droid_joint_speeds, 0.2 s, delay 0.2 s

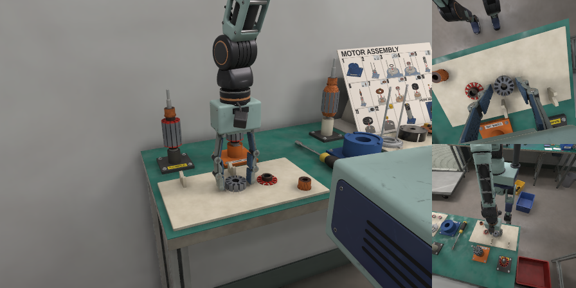R joints -14 48 3 107 -5 25 16, 482 136 25, 0 0 -100, -9 100 0, 63. Torso joints 428. Base. Camera -102 312 362, 90 -21 -38, -24 -97 -4

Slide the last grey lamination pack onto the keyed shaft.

[0.00, 0.00, 0.00, 0.00, 0.00, 0.00, 0.00, 0.92, 0.000, 0.000, 0.000, 0.00]
